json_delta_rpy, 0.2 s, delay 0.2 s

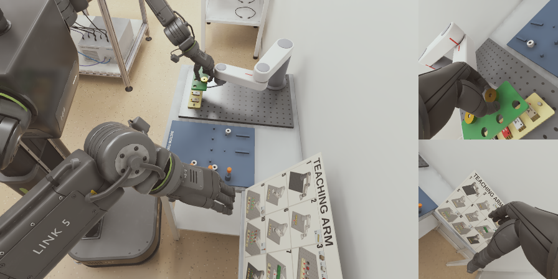R 443 -300 356, 0 0 -100, 100 0 0, 81, tips 13 -10 103, 18 89 104, 3 90 105, -11 90 102, -24 88 86. L 477 266 119, -2 0 -100, -97 22 2, 14, tips 13 -21 104, 12 -57 105, 6 -38 53, -8 -35 47, -18 -35 43. Base. Camera 439 -487 807, 5 57 -82, 100 -5 2

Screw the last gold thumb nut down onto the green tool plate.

{"left": {"position": {"x": 0.6, "y": -3.8, "z": -0.3}, "rotation": {"roll": -0.9, "pitch": 1.2, "yaw": 11.7}, "grip": 0.18}}
